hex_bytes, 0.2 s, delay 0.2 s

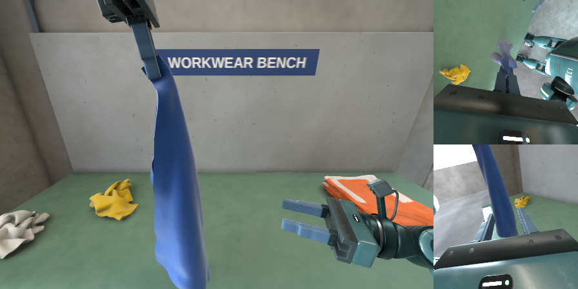R 144 247 271, -94 0 35, 35 0 94, 50. L -105 -18 304, 17 98 2, 14 0 -99, 3. Base. Head 0 20. Camera 1326, 0 34 94, 100 0 0

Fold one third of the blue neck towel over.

8008008008008008008B9800800800800800800FFF800800800800800
